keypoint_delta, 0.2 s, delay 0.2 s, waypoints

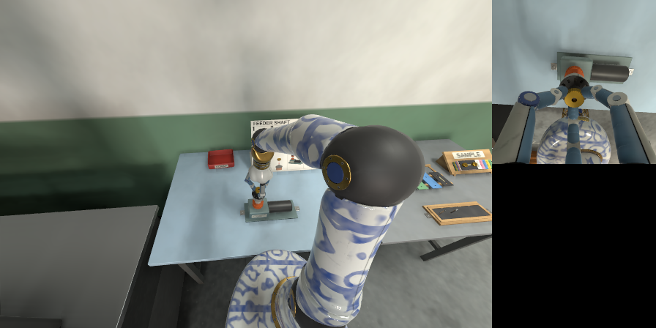R 53 559 404, 0 100 0, 93 0 -36, 25, tips 0 -19 146, 17 12 146, -19 10 146. Base. Camera 743, 0 71 70, 100 0 0

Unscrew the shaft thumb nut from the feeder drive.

R500499500515500468485500529t500523487i474483481m528485481 B500500500
